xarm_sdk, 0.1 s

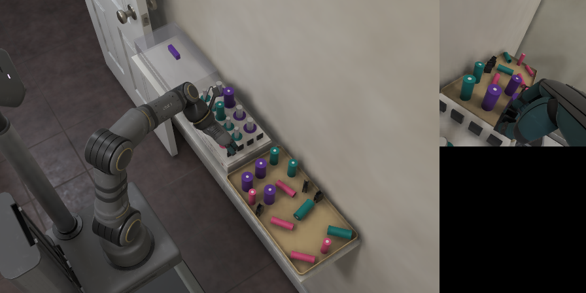R 451 40 109, 34 -4 -94, -3 -100 3, 9, tips 12 27 104, 17 48 106, 4 50 105. Base. Camera 12 -651 1347, 28 48 -83, 83 -56 -4
arm.set_servo_cartesian([451.1, 40.0, 109.2, 178.2, -20.2, -1.1])
arm.set_gripper_position(98)
arm.move_thumb(12.0, 27.2, 104.4)
arm.move_index(16.9, 48.3, 105.7)
arm.move_middle(3.8, 50.0, 104.9)
base.move(0.0, 0.0, 0.0)

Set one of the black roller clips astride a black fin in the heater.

arm.set_servo_cartesian([450.1, 47.3, 101.1, 180.0, -22.4, -2.2])
arm.set_gripper_position(0)
arm.move_thumb(13.7, 41.5, 99.9)
arm.move_index(16.6, 37.2, 101.7)
arm.move_middle(3.9, 46.0, 103.2)
base.move(0.1, 0.1, 0.0)
